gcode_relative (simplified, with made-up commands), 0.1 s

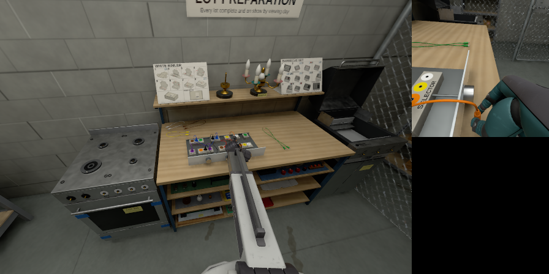R 715 -284 61, 52 -10 -85, -37 -92 -12, 0, tips 15 41 122, 16 63 122, 7 33 73, -8 28 65, -16 30 57. Base. Camera 38 150 825, 77 -18 -61, -23 -97 0

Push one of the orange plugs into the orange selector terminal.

G91 G1 X-3.9 Y0.1 Z18.2 A-0.3 B-0.3 C0.5 S0.0
